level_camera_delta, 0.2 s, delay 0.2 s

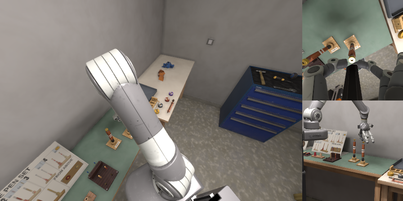R -192 731 511, 0 100 0, 87 0 50, 25, tips 0 -25 158, 30 125 157, 0 23 160, -30 125 157. Base. Camera 1834, 0 73 69, 100 0 0

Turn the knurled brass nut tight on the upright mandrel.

R499500501500404500499t500500500i500500500m500499500r500500500 B500500500
